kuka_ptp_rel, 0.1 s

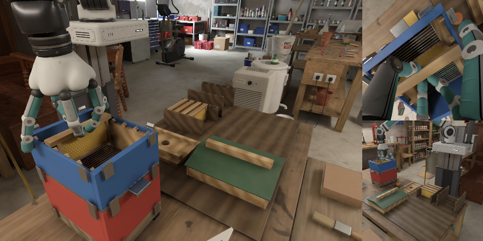R joints 51 49 78 4 57 -48, 460 -478 247, 0 9 -100, 100 -9 -1, 18, tips 0 -18 145, 89 -29 145, 10 13 146, -10 13 146, -89 -29 145. Torso joints 863. Base. Camera 814 -729 467, -40 79 -47, 89 45 1

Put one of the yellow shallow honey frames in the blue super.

PTP_REL {A1 -0.02, A2 0.10, A3 0.16, A4 0.01, A5 -0.26, A6 -0.01}
GRIP(2.9)
